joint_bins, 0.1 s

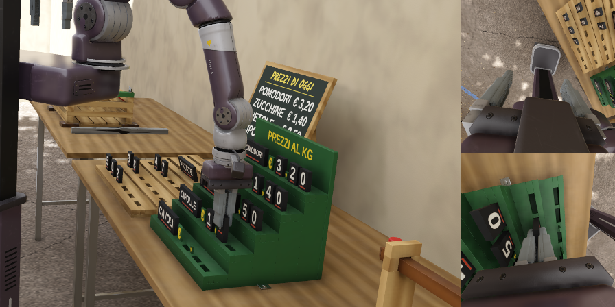R joints 101 32 64 64 1 20 -146, -7 -548 113, 0 0 -100, -70 71 0, 9. L joints -9 -3 2 128 0 53 9, 316 146 455, 0 0 -100, 0 -100 0, 94. Torso joints 874. Base. Camera -1201 -1001 545, 91 34 -22, 37 -92 9

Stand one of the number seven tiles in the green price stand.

128 130 128 127 128 128 128 0 128 128 128 128 128 128 128 255 128 128 128 128
